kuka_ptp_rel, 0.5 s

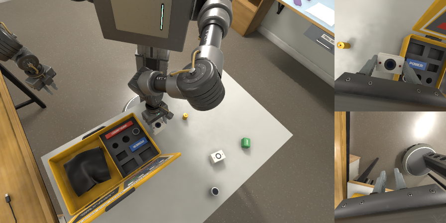R joints 95 71 -124 132 -66 -17 71, 319 -421 149, 0 0 -100, -97 25 0, 24. L joints 94 -1 -126 119 -73 -18 76, 401 125 133, 20 21 -96, 72 -69 0, 68. Torso joints 847. Camera 720 153 875, -48 0 -88, -15 98 9

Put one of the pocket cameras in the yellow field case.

R: PTP_REL {A1 0.33, A2 0.43, A3 0.64, A4 0.61, A5 -0.89, A6 0.36, A7 0.39}
L: PTP_REL {A1 -0.56, A2 -0.55, A3 -0.25, A4 -23.66, A5 5.82, A6 7.74, A7 -23.50}
L: GRIP(58.2)
SET_torso({t1 -3.9})
